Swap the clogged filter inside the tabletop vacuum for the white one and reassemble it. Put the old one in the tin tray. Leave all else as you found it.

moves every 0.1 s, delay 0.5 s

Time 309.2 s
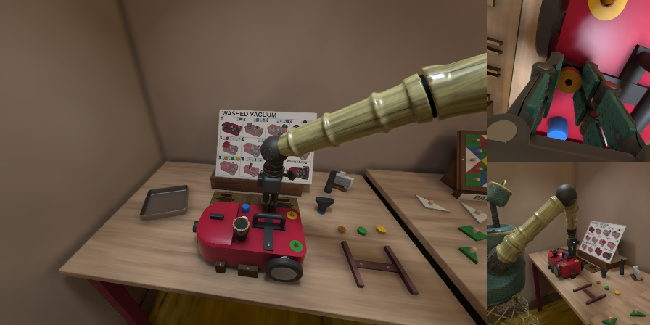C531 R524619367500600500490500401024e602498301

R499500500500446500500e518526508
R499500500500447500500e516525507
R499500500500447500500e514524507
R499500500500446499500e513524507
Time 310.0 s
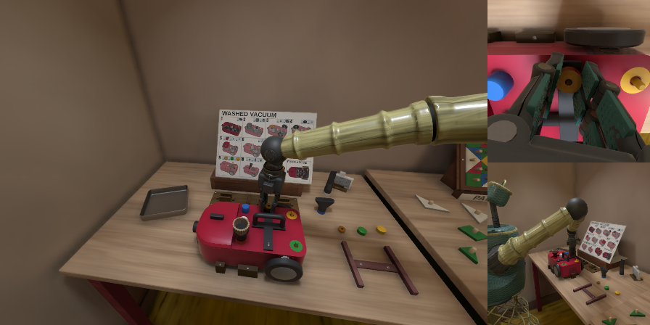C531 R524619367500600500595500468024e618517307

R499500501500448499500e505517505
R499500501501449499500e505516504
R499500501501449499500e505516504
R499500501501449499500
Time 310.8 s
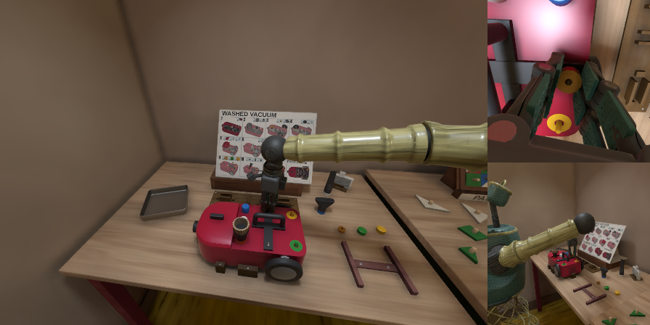C531 R524619367499600499518501598024e628537312

R499500501501449500500e504513502
R499500501501449500500e503515503
R499500501501449500500e503513502
R499500501501449500500e503513502
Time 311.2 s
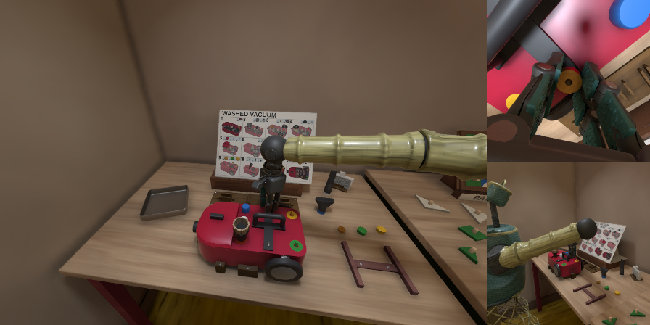C531 R524619367500600499452501588024e629541313

R499500501501451500500
R499500501501456500500e502509501
R499500501501463500514
R499500501501478500500
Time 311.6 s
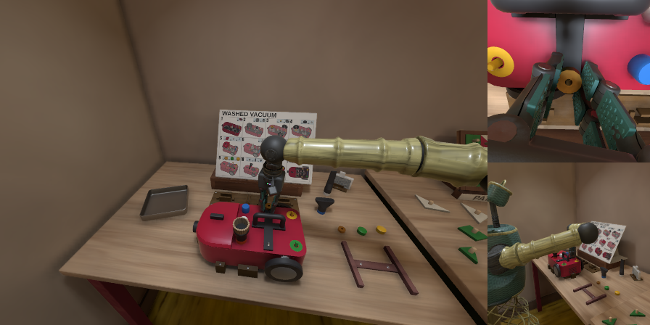C531 R524619367500600499404500529024e630548314

R499500500501496500500e502504500
R499500500500515500500e501500500
R500500500500531500500
R500499500500542500500e499490498
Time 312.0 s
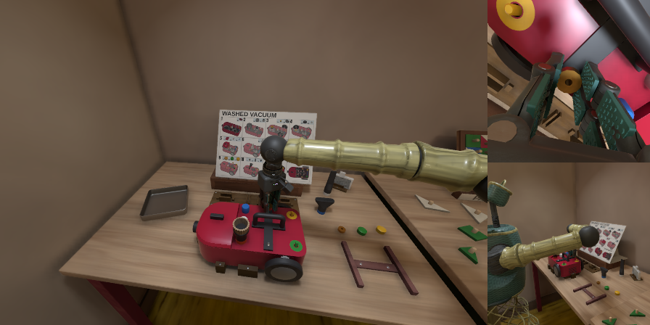C531 R524619367500600499409500458024e631552315

R499499499500548500500e499492498
R500500500500550501500
R500500500501551500500e498486497
R499499499500551500500e498489498
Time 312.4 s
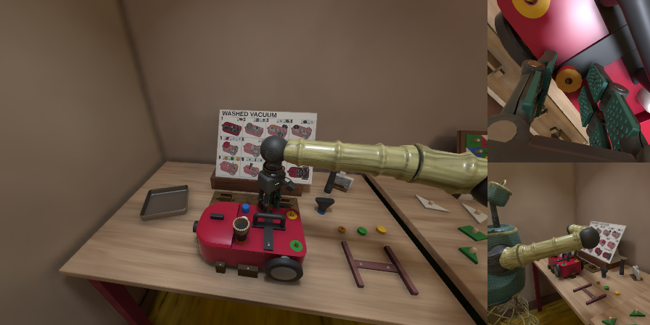C531 R524619367500600500414500450038e631553315

R499500499500550500500e497488498
R500500500500550500500e497486497
R500500500500550501500e497486497
R500499500500550500500e497486497
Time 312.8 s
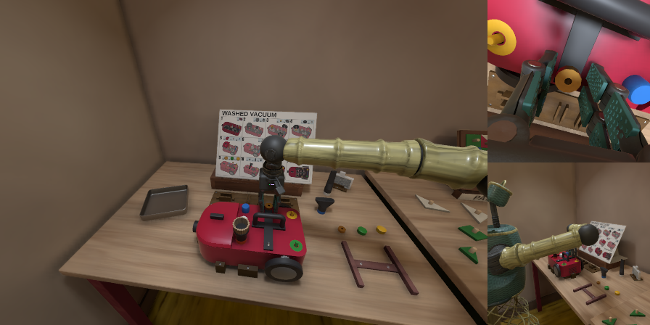C531 R524618367500600500401500517038e630548314

R500499500500551500500
R500500500500551500500e495485497
R499499500501550500500
R500500500500551500500e494484496
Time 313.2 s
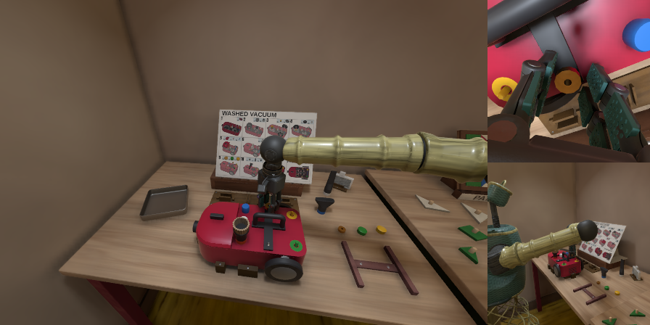C531 R524619367500600500441500581038e629542313

R500499500500552501500e494485496
R500500500500553500500e494483496
R500499499500553500500e492481496
R499499500500553500500
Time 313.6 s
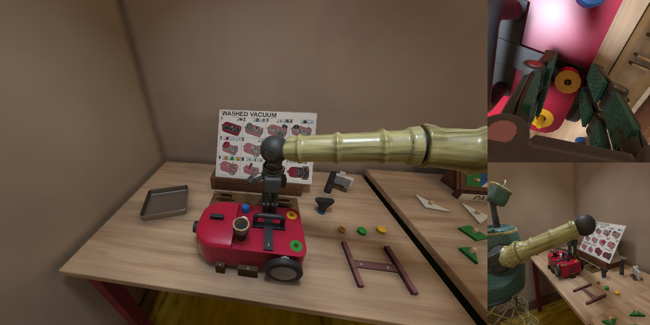C531 R524619367500600500515500599038e627536311

R499500500500553501500e490479494
R500500500501553500500e490480494
R500500500500553500500
R500499500500554500500e486477494
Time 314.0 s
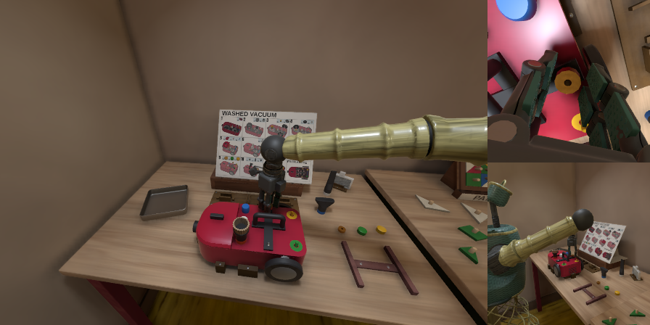C531 R524619367500600500586500551038e623526309

R500499500500553500500
R500500499500552501500e483476492
R500499500501553501500e482476492
R500499500500551500500e480477492
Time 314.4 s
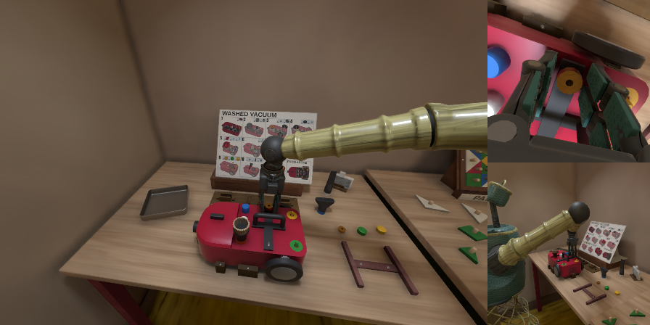C531 R524619367500600500598500483038e619519307

R500499500500543500500e480479493
R500500500500531500500
R500499500500515500500
R500500500500504500500
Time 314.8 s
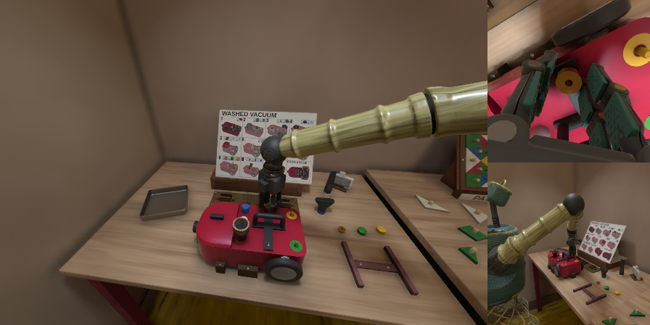C531 R524619367500600500546500411038e610506304

hold
hold
R499499499500500500480
R499499499500497500500e503503501
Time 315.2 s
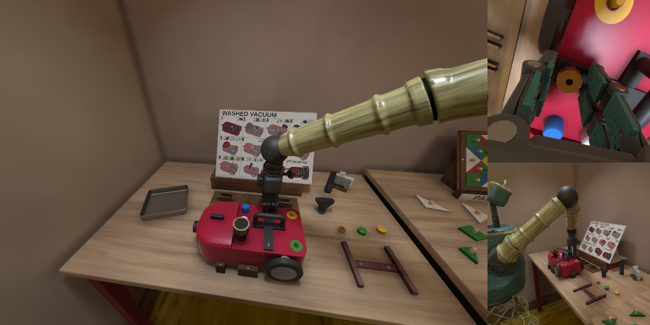C531 R524619367500600500491500400038e603499301

R499500500500484500500e510510504
R500500500500469500500e516517506
R500500500500457500500e520522507
R499500500500449500500e522527509
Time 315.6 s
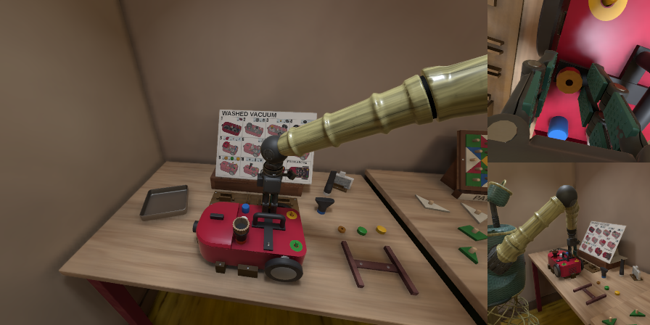C531 R524619367500600500490500401038e603499301

R499500500500447500490
R499500501500446500500e518526508
R499500501500446499500e518528508
R499500501500447499500
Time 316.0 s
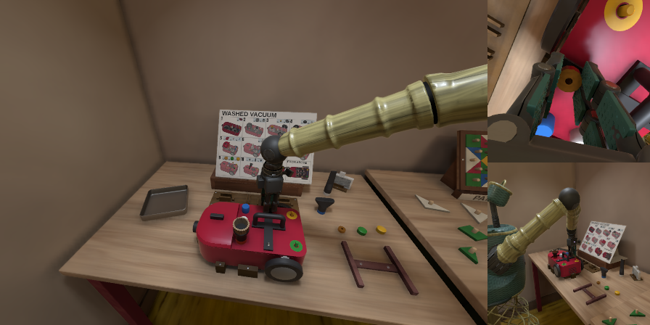C531 R524618367500600500531500405024e609505303

R499500501500447499500e512523507
R499500501500446499500
R499500501500446499500e509521507
R498500501500446499500e508522507
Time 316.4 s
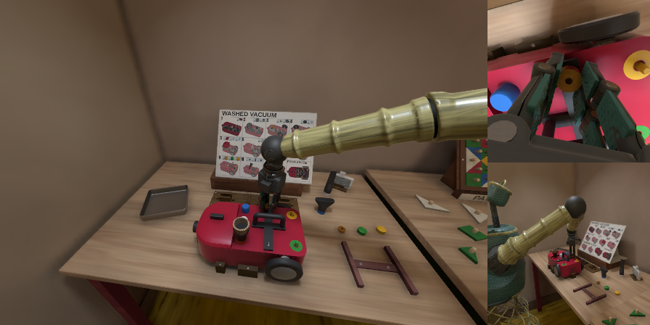C531 R524618367499600500590501457024e618516306

R498500501500447499500e507520506
R498500501501447499500e505518506
R498500501501448499500e504516505
R498500501501448499500e504514504
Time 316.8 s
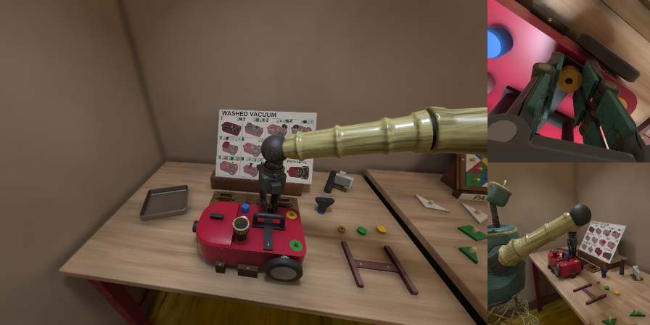C531 R524618367499600500596501527024e622523308

R498500501501449499500e504515504
R498500500501449499500e504515504
R498500500501449500500
R498500500501449500500e504514503
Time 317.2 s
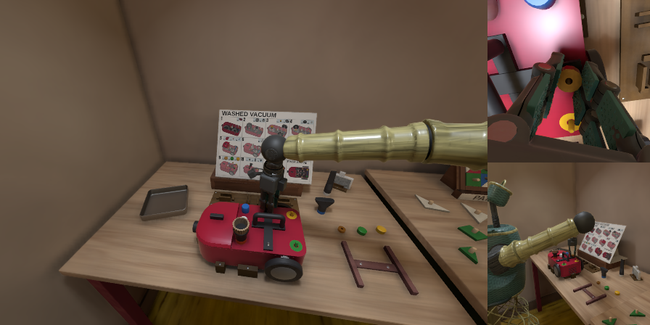C531 R524618367499600499547501588024e626533310

R498500500501449500500e505517503
R498500500501449500500
R498500500500449500500e503515503
R498500500500450500500
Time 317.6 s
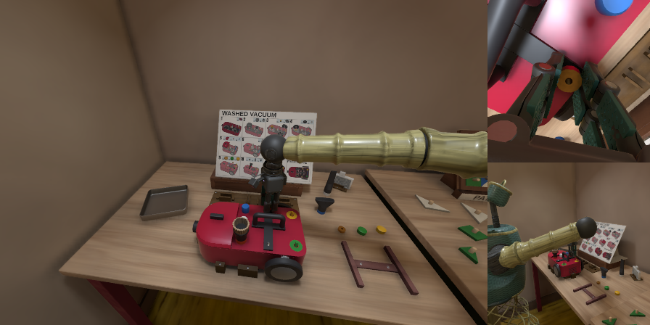C531 R524618367500600499472501596024e628540312

R498500500500449500500e503513502
R498500500500449500500
R498500500500452500500e502512502
R498500500500457500500
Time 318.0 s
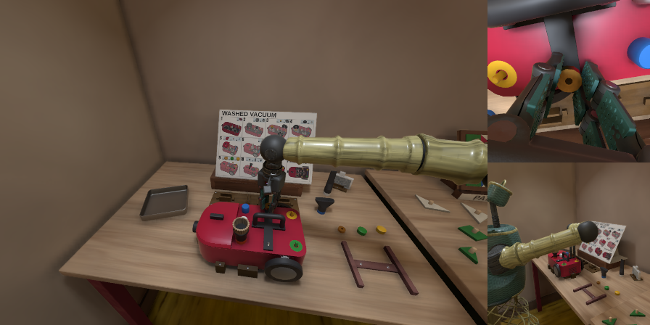C531 R524618367501600500413501549024e630545313

R499500500500469500514e501509502
R499500500500485500500
R499501500500504500500
R499501500500522500500
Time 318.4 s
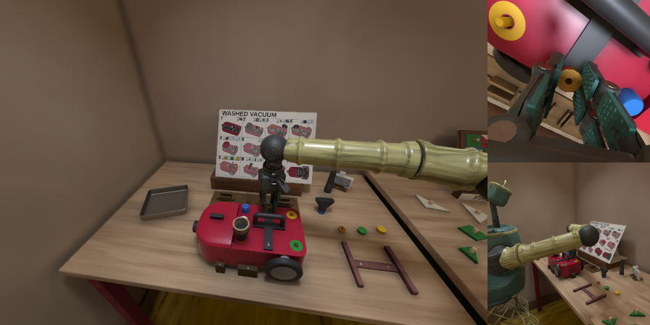C531 R524618367500600500406500466024e631552314

R499499500500536500500e498492499
R500499500500545500500e499491498
R500500500500549500500e499490498
R500500499500550500500
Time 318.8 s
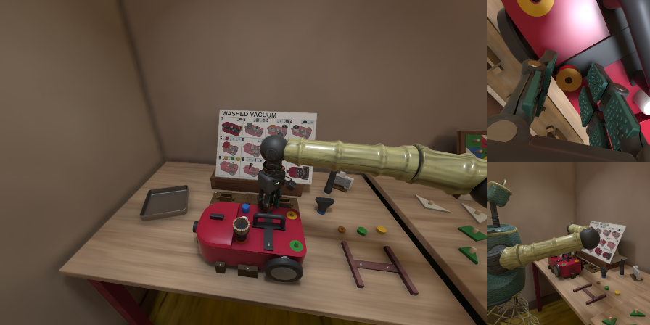C531 R524618367500600500417500445038e631554315

R499500499500551500500e498488498
R499499500500551501500
R500500500500550501500e498488497
R501499500500551500500e497487497
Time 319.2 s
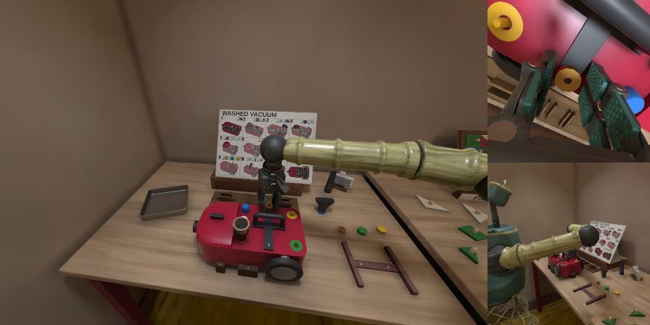C531 R524618367500600500400500505038e631550314

R500500500500551500500e496488498
R500499500500551500500e496486497
R499500499500550500500e495485497
R500500499500550500500e495484497
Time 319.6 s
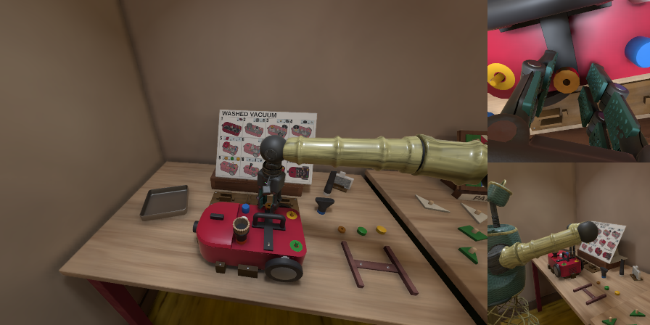C531 R524618367500600500425500566038e630545313

R500499500500551500500e496484496
R500499500500552500500e494483496
R499500500500553500500e493482496
R500500500501553500500e492481496
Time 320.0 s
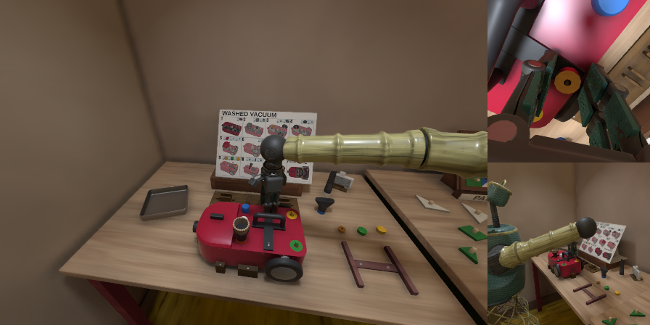C531 R524618367500600499503501600038e628538312

R499499500501553500500
R500499500500553501500e491481495
R500499500500553501500
R501500500500553500500e489480494
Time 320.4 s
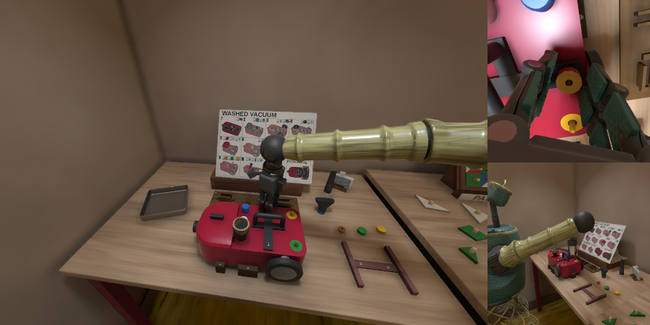C531 R524618367500600499566500575038e626532311

R499499500500553500500
R499500500500553500500e486478494
R500499500500553500500
R500500499500553501500e484476493
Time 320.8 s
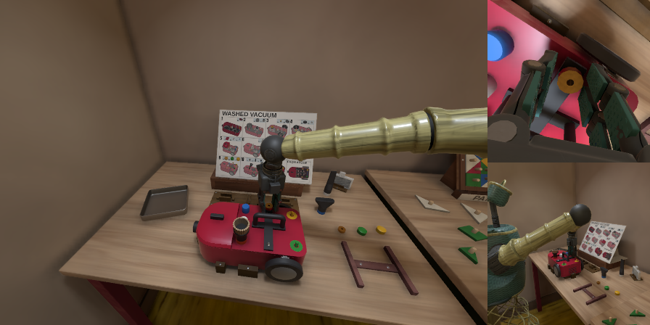C531 R524618367500600500600500494038e621521308

R500499500501553501500e483476492
R500500500500548500500e482478493
R500500500500541500500
R500499500500525500500e489488495
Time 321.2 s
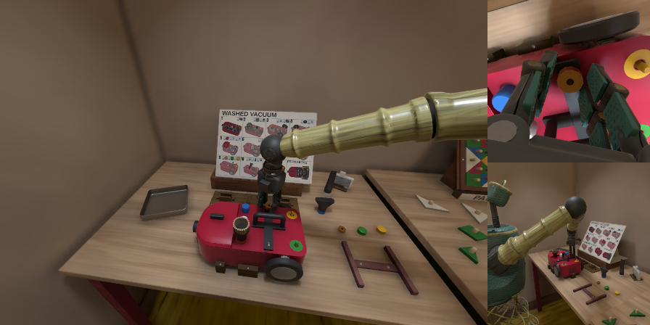C531 R524618367500600500565500424038e614511305

R500499499500509500500
R501500500
hold
R499500500500499500480
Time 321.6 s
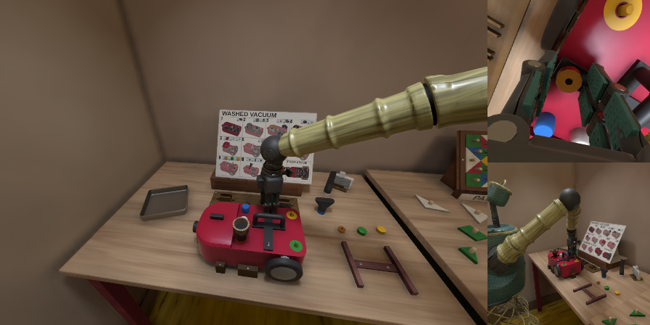C531 R524618367500600500505500400038e608503303

hold
R500500501500499500500
R500500501500487500500
R500500501500472500500e514514505
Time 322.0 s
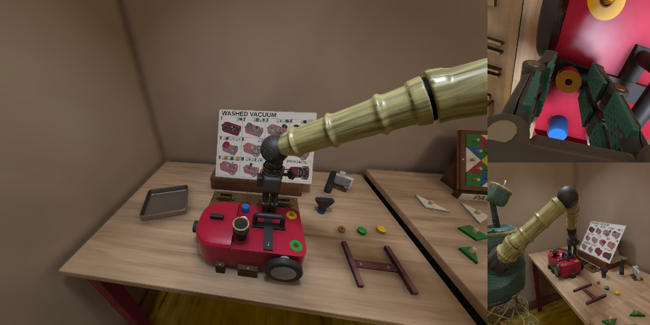C531 R524618367500600500490500401038e605500302

R500500501500459500500e520522507
R500500501500450500490e521525508
R500500501500447500500e520526508
R500500501500446499500e518526508
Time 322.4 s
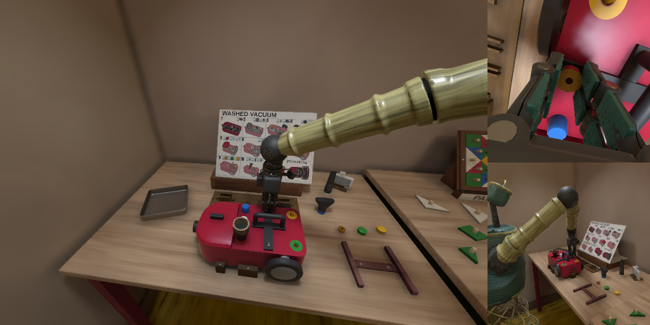C531 R524618367500600500493500400025e605500302

R500500501500446499500
R499500502500446499500e514524507
R499500502500446499500
R499500502500446500500e511523507
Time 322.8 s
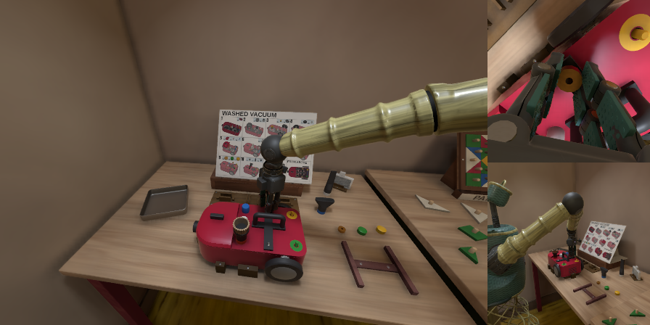C531 R524618367500600500555500416024e612508304

R499500502500446499500e511523507
R499500502500445499500e509522507
R498500502500447500500
R498500502500448500500e506518505
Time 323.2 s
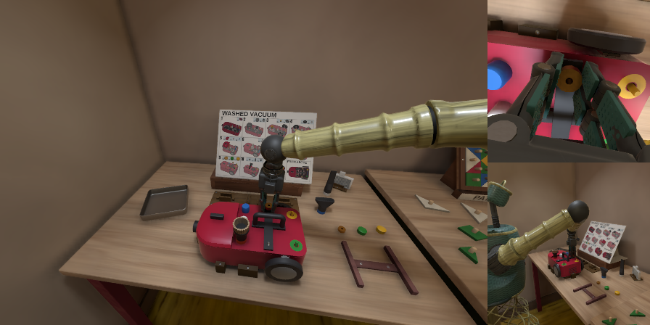C531 R524618367500600500600500492024e621521308

R498500502501449500500e506520505
R498500502501449500500e506518504
R498500502500448500500e505517504
R498500502500448500500e504516504
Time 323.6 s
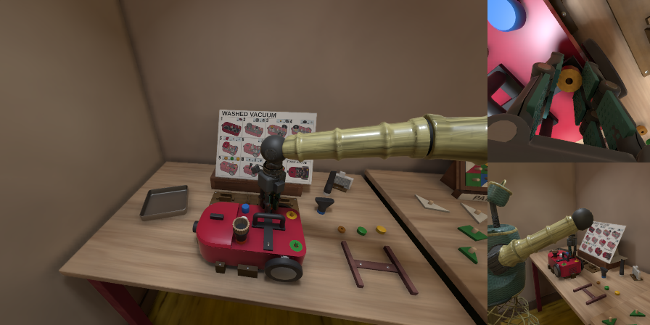C531 R524618367500600499581501559024e624529310

R497500501501448500500e504516504
R497500501500449500500
R497500501500449500500e503516504
R498500501500449500500
